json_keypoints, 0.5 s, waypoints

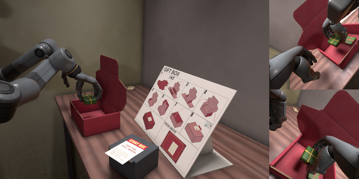R 664 8 116, 2 0 -100, 100 -3 2, 51, tips 17 11 124, 26 79 125, 6 79 124, -15 78 121. L 629 171 144, 0 0 -100, -96 27 0, 32, tips 17 -23 123, 26 -70 125, 6 -71 124, -15 -71 121. Base. Camera 402 -856 429, 49 82 -29, 86 -51 2
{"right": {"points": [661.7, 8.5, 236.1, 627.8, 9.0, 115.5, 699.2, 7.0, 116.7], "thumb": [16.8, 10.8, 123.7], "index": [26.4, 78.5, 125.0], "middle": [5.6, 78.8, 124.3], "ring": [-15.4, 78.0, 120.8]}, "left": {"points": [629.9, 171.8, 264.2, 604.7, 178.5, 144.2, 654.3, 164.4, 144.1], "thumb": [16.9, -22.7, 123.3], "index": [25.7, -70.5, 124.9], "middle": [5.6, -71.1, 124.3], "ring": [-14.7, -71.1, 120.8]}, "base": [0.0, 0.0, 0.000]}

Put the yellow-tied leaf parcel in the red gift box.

{"right": {"points": [661.1, 18.2, 234.3, 635.2, 18.9, 113.7, 691.9, 17.7, 114.9], "thumb": [16.9, 20.6, 123.5], "index": [25.5, 72.6, 123.9], "middle": [5.6, 76.5, 123.6], "ring": [-15.0, 76.3, 121.1]}, "left": {"points": [629.7, 171.8, 264.3, 604.4, 178.5, 144.3, 654.2, 164.3, 144.2], "thumb": [17.1, -23.3, 123.4], "index": [25.6, -71.1, 124.9], "middle": [5.6, -70.9, 124.3], "ring": [-15.3, -71.4, 120.8]}}
